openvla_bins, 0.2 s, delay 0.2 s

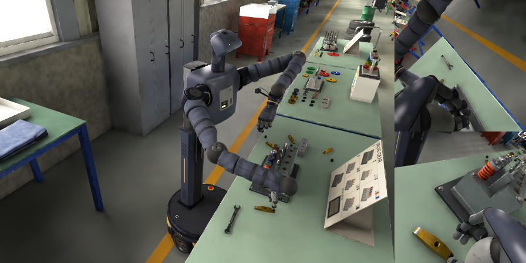R 338 320 1253, -3 85 52, 14 -51 85, 28, tips 15 25 124, 24 68 125, 6 68 125, -10 40 66, -21 39 60. L 341 -11 1489, -3 85 53, 56 -43 71, 0, tips 15 -43 124, 24 -52 125, 6 -51 125, -10 -41 60, -21 -40 55. Base. Camera 1823, 3 -85 -53

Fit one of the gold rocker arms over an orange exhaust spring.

127 136 133 128 128 128 74 128 128 128 128 128 128 128 128 128 128 128 128 128 128 128 128 128 128 128 128 128 0 128 128 128 128 128 128 128 128 128 128 128 128 128 128 128 128 128 128
